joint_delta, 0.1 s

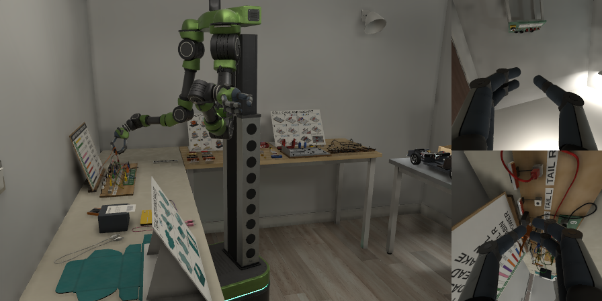R joints 50 5 81 58 -54 131, 497 -490 120, 39 28 -88, -90 29 -31, 6, tips 0 -9 145, 12 17 147, -12 10 145. L joints 48 7 123 97 83 122, 261 722 519, 0 98 -21, -97 5 23, 21, tips 0 20 145, 12 -18 146, -12 -19 146. Torso joints 764. Base. Camera 855 1812 672, -42 -87 -24, -90 44 -1

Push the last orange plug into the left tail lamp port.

R502505461522516462494t500511495i500500500m500480490 B500500500
